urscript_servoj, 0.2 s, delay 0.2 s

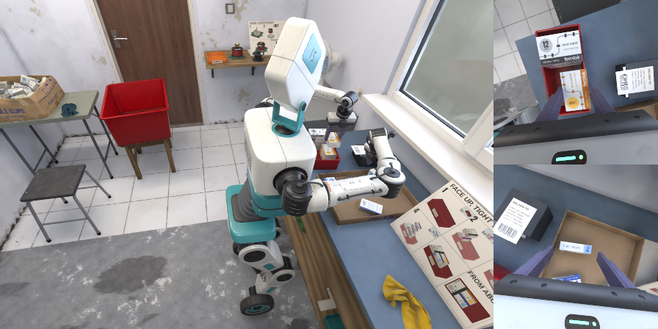R joints 91 1 -95 69 -108 73 60, 595 65 107, 41 9 -91, 20 -98 0, 109. L joints 91 53 -84 107 -94 104 135, 447 293 148, 2 18 -98, 99 -14 0, 59. Torso joints 335. Base. Camera -185 -707 955, 12 72 -68, 99 -15 1
servoj([1.5931, 0.0181, -1.6612, 1.2080, -1.8861, 1.2658, 1.0530]) # right
rq_move(38) # right
servoj([1.5939, 0.9294, -1.4609, 1.8742, -1.6467, 1.8206, 2.3602]) # left
rq_move(137) # left
set_torso([0.335])
set_base([0.000, 0.000, 0.0000])

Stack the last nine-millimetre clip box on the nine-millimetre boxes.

servoj([1.5402, -0.0190, -1.6852, 1.1142, -1.9101, 1.2094, 1.0161]) # right
servoj([1.5494, 0.9297, -1.4830, 1.8882, -1.6922, 1.7817, 2.3779]) # left
rq_move(157) # left
